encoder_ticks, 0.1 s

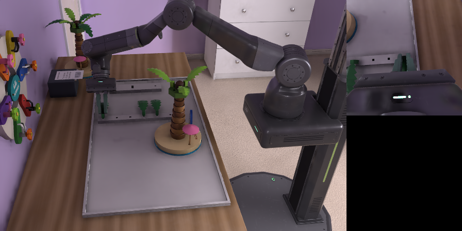R joints 15 74 35 39 85 67, 736 -89 51, 0 65 -76, 100 0 0, 11. Torso joints 436. Base. Camera 625 1091 838, -11 -81 -57, -99 12 2
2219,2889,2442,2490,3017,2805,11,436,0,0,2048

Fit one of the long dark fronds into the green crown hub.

2219,2877,2447,2490,3023,2809,0,436,0,0,2048
